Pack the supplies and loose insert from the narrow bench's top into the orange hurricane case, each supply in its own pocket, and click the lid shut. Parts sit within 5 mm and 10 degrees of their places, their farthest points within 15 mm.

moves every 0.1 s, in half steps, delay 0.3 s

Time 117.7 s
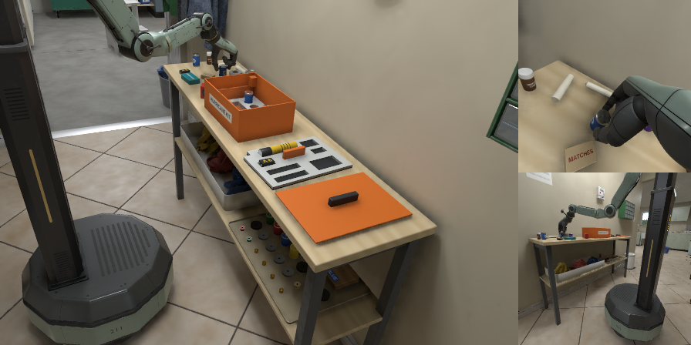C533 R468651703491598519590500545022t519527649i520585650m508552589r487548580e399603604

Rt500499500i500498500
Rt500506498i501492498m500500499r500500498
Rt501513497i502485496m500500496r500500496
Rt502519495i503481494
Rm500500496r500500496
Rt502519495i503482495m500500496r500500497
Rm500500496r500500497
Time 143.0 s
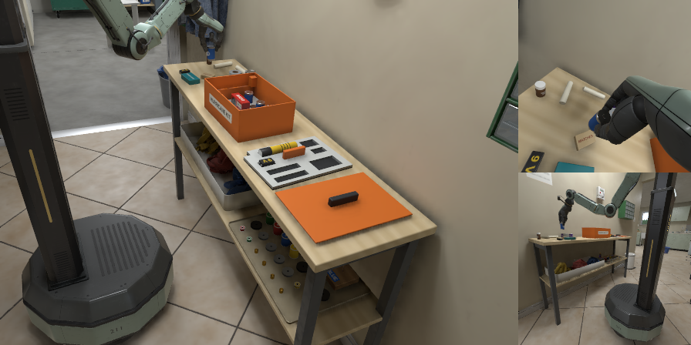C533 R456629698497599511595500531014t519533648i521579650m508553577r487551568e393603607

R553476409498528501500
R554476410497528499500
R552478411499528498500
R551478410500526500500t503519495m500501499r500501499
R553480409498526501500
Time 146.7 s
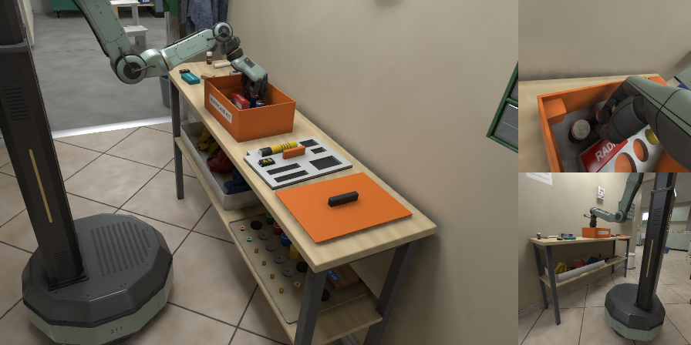C533 R503649614505599510590500457015t520533648i521579650m508554576r487552567e398612577

hold
hold
R499502498t502512497i501489497
Rt500502500i500498500
Rt500499500i500501500
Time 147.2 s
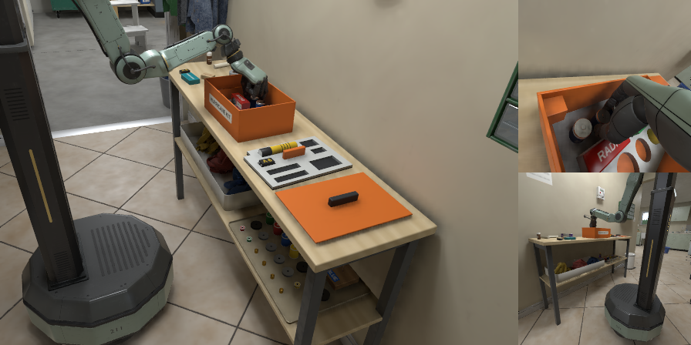C533 R503650614505599510590500457015t520533648i521579650m508554576r487552567e397612577

hold
R500502500t499499500i500501500
Rt500499500
Rt500496500i500504500
Rt500495500
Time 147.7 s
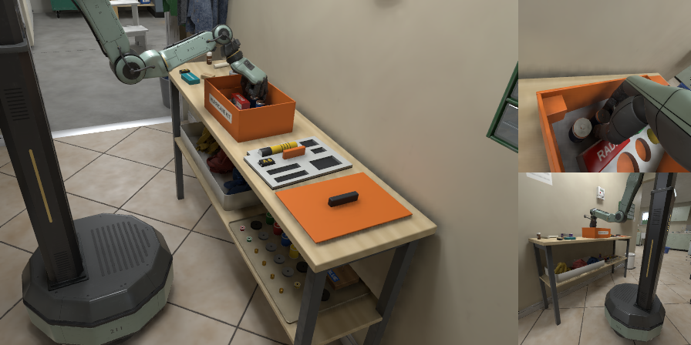C533 R503651614505599510590500457018t520531649i520581650m508554576r487552567e397612577

Rt500497500m500499502r500499502
Ri499501500m500499506r500498506
R500484500m500500507r500497508
R500448500t499500500m500500507r500497508
R500418504t500498500i500502500r500499506
R499404517498498501500t500495500i500505500m500500503r500500504
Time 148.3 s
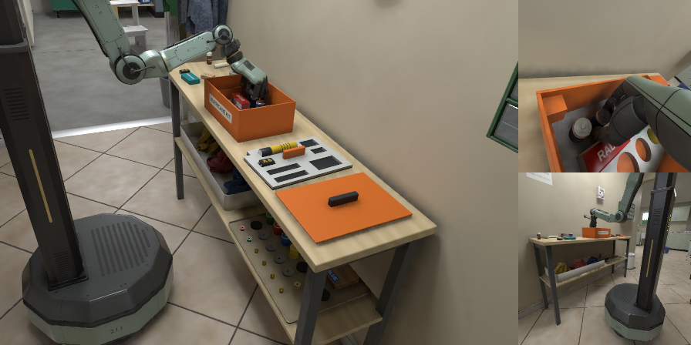C533 R503651614505599510590500457023t520527649i520585650m508554578r487551569e397612577

R499412539498496501500t500491500i500508500m500500503
R499442572497494502500t500491500i500509500r500500502
R499472598495492503500m500500502
R499496608495490503500m500499503
R499512608495488503500
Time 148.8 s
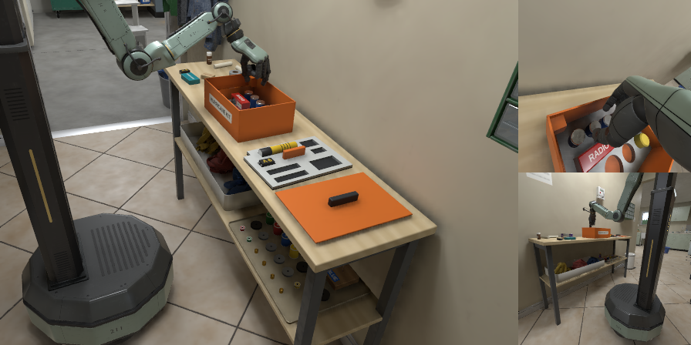C533 R503630618505599510591500458030t520522649i520590650m508553585r487548579e403609581

R499518608494488502500
R497520606496488500500
R497524606496488500500
R498532604496490500500
R498540597498492501500
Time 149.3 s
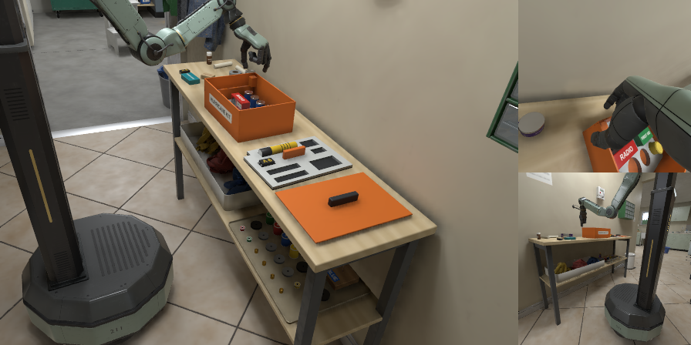C533 R503629646501600505594500467039t520516649i520596650m508552589r487548580e410601597

R498548582498494501500
R498552556500496500500
R499546532502496499500
R500526512
hold
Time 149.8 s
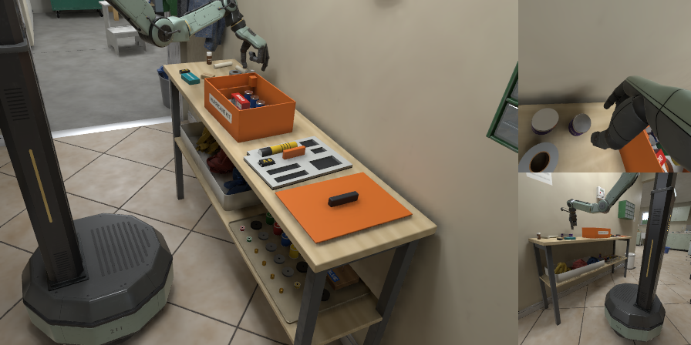C533 R502639673499600499597500475039t520516649i520596650m508552589r487548580e415590613

R501502497
hold
hold
hold
R500520500
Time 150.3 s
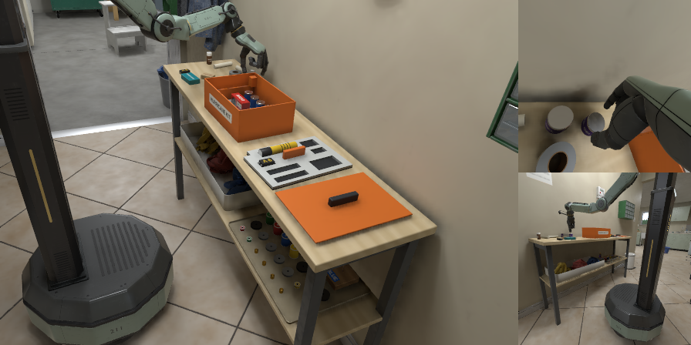C533 R502645678500600500597500477039t520516649i520596650m508552589r487548580e416588615

R500540500t500502500i500498500
R499542498t500504500
R500530500t500510499i500492499m500500498r500500498
R500516500t500501500i500499500m500500501r500501500
Rm500500501r500500501
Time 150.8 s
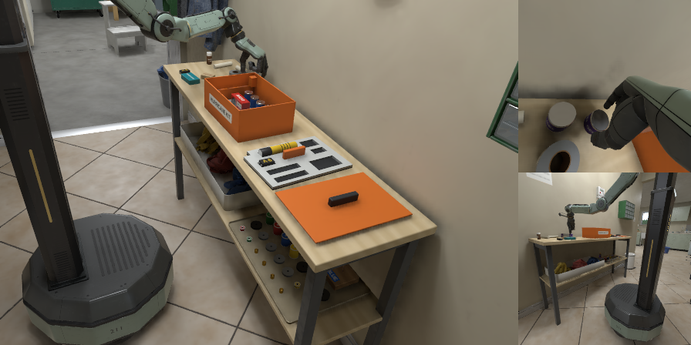C533 R502651678500600500597500477038t520517649i520596650m508552589r487548580e416588615

Rm500500501r500500501
Rt500501500i500498500
Rt500506500i500493500
Rt500505500i500490500
Rt500505500i500495500
Rt500501500i500499500
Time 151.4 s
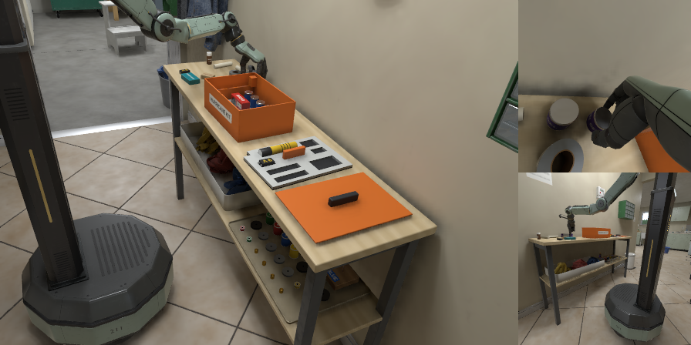C533 R502654678500600500597500477034t520519649i520593650m508552590r487548580e416588616

Rt500508499i501493499m500500498r500500498
Rt501515497i502485497m500499496r500500496
Rt501519496i502480495
Rm500500496r500500496
R500500500t501520496i503480495m500500496r500500497
Rm500500496r500500497
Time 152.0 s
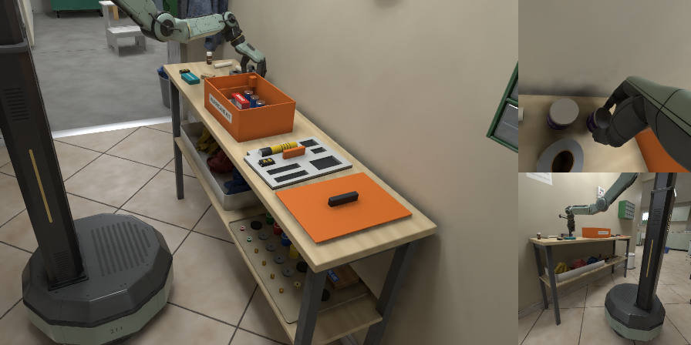C533 R502654678500600500597500477025t520525649i520587650m508552587r487549577e416588615

Rm500500496r500500497
hold
R499494498m500500496r500501497
R500466496
R500434493i502481496m500501497r500501497
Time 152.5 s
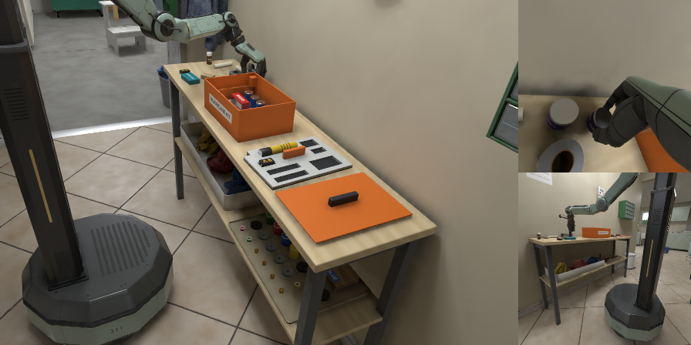C533 R502654678500600500597500477025t520525649i520586650m508552581r487549572e416588616

R500412481500502500500
R494406466500504500500m500502499r500501498
R492412448498504501500
R491422434498506501500
R488438419498508501500m500500499r500501499
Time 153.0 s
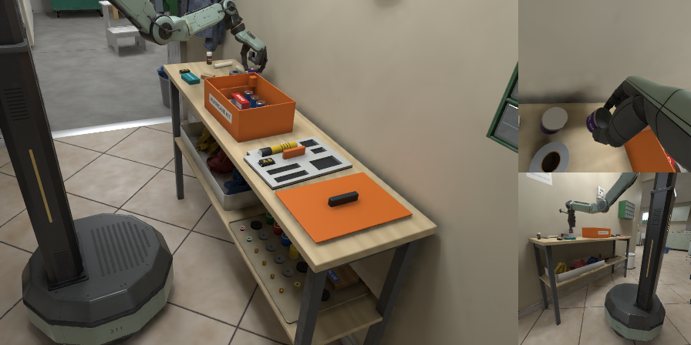C533 R502639674501600501597500476025t520525649i519586650m508553577r487550569e415590614

R489450409498508501500
R487464403499510503500
R486474397499512503500
R486484394498512501500
R486492394498512501500
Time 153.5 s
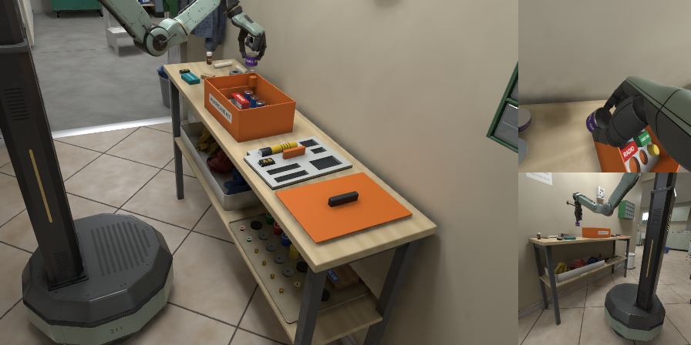C533 R499621654501600501595500470026t520525649i519586650m508554576r487551567e412597604

R486498394498514501500
R486504394498514501500
R486510394498512501500
R485514396497512502500
R486522397498512501500
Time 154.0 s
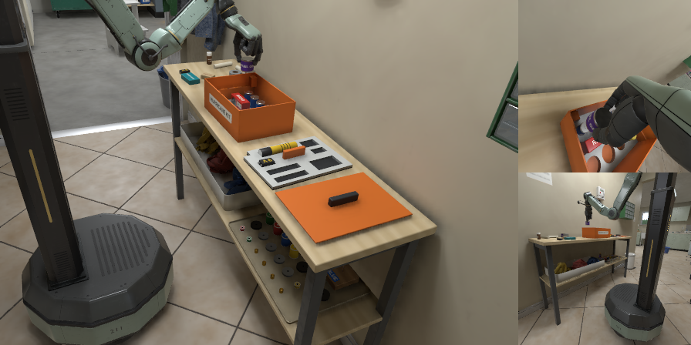C533 R495617625501600501591500459026t520525649i519586650m508554576r487551567e407605590

R488532401497510499500
R488544408497510499500
R489556417498508501500
R490572433500506500500
R492582451499504498500
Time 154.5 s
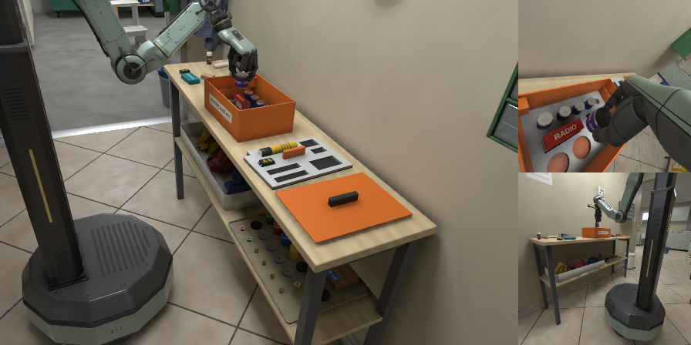C533 R490624596500600501586500450026t520525649i519586650m508554576r487551567e398612576

R495578470
R497562488
R499534498
R500510500500502500500
hold
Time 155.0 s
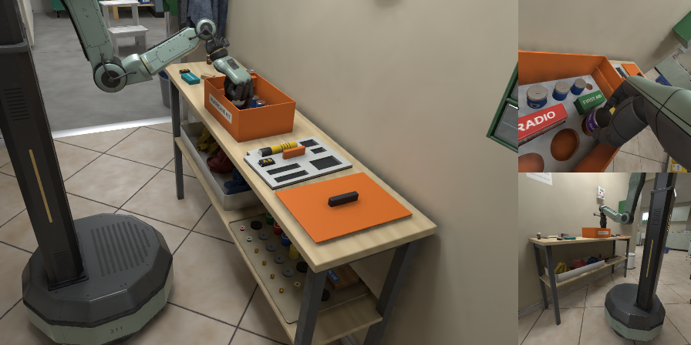C533 R488644582500600500584500446026t520525649i519586650m508554576r487551567e385616567

hold
hold
R500502500
R501506502
R501508502
R501510502
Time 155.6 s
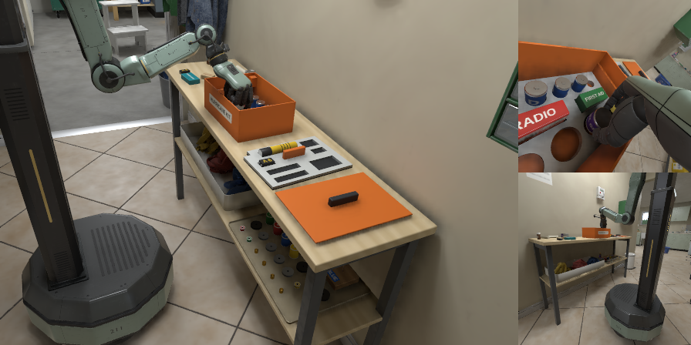C533 R488647582500600500584500446026t520525649i519586650m508554576r487551567e383616566

R500510500501500502500
R500508500
R500508500
R500508500
R500508500
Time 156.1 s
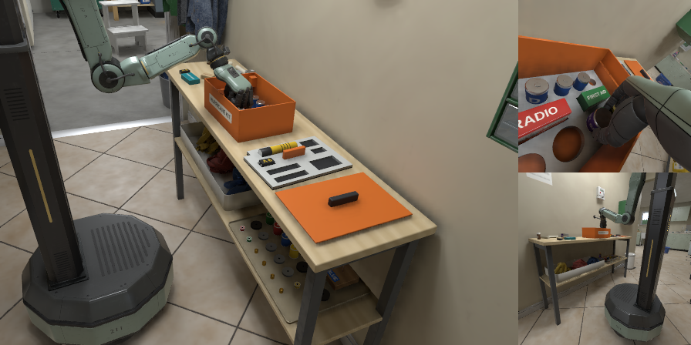C533 R488649582499600501584501446026t520525649i519586650m508554576r487551567e383616566

R500510500
R499510498
R499508498
R500506500
hold
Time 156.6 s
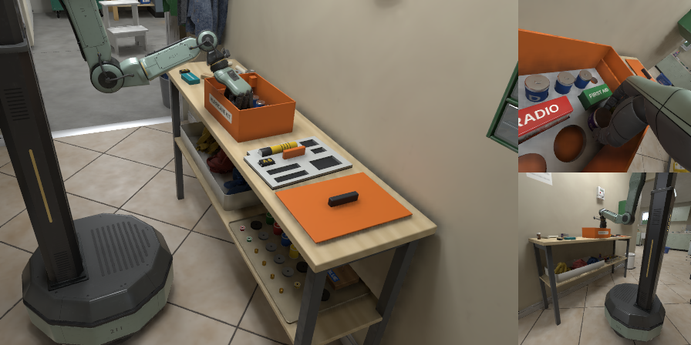C533 R488652582499600501584501446026t520525649i519586650m508554576r487551567e383616566

hold
Rt501511498i502489498
Rt500501500i500499500
Rt500499500i500501500
hold
Rt500499500i500501500
hold
Rt500496500i500504500
Rt500494500i500506500m500499506r500498505
Rt500496500i500505500m500499507r500498506
Rt500499500i500502500m500501509r500500508
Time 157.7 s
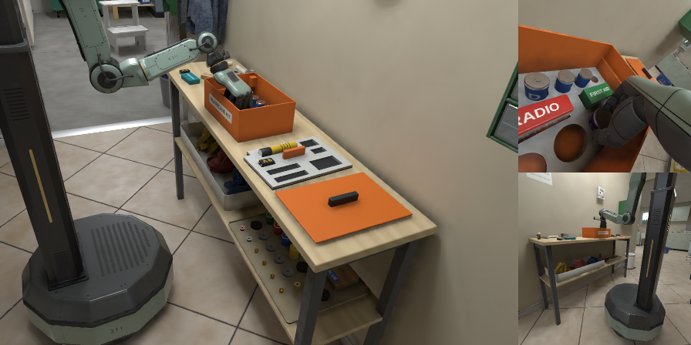C533 R488653582499600501584501446030t520522649i519589650m508554576r487551567e382616566

Rm500500507r500499507
Rm500500506r500499506
R499484503m500499504
R499450510m500500503
R499426527500498500500t500497500i500503500r500500501
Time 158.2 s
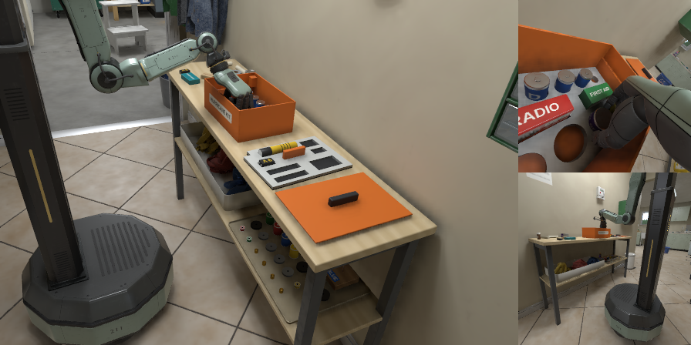C533 R488653582499600501584501446036t519518649i519594650m508553586r487549577e382616566

R495422548t500494500i500506500
R494432568498498501500
R495444584498496501500
R494458594
R494470597501496502500
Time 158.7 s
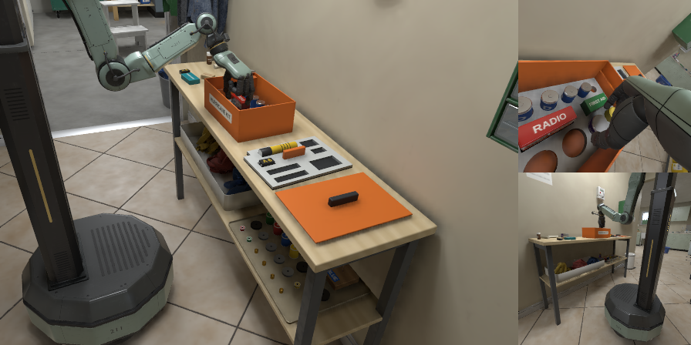C533 R488637590500600501584500446041t519515649i519598650m508553590r487549579e387615569

R493478600501494502500
R493484600
R493488603500496500500
R493492603500494500500
R493496603503494501500
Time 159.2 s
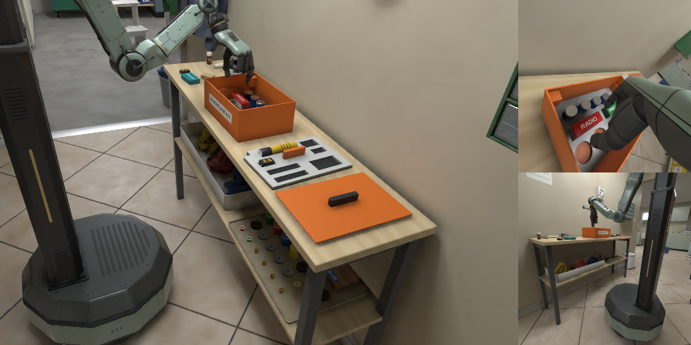C533 R486628616500600500586500450044t519513649i519599650m508553590r487549579e397612581

R493500600503494501500
R493502600502494499500
R493504600502494499500
R493508600500494500500
R491512601500494500500
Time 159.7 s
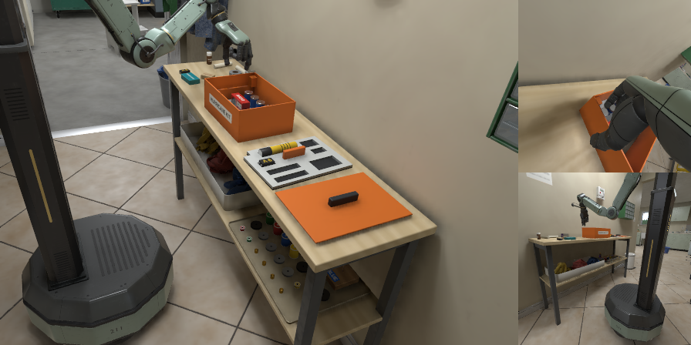C533 R485627645499600500589500454044t519513649i519599650m508553590r487549579e402605596

R493516600
R494522597503496501500
R493530593
R495542580502496499500
R496548564
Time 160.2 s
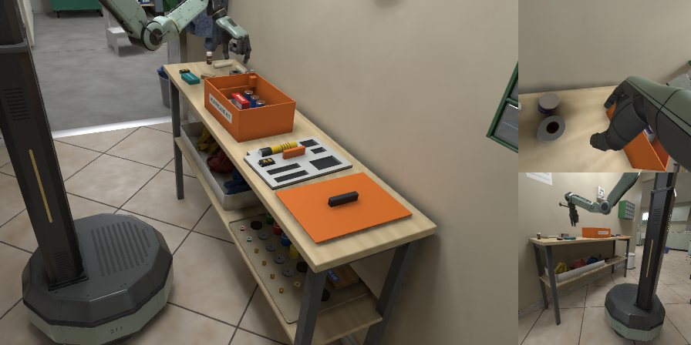C533 R483630673500600499591500458044t519513649i519599650m508553590r487549579e406595613

R498552542
R499548520
R499530506
hold
hold
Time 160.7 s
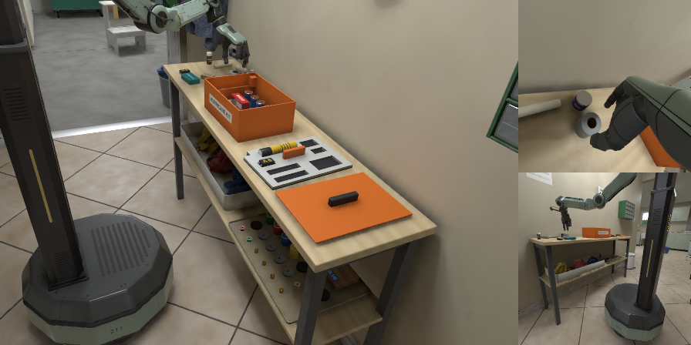C533 R482643691500600499592500460044t519513649i519599650m508553590r487549579e408584626

R502500499
hold
hold
R500504500
R501522502502498499500
R502538503t500502500i500499500
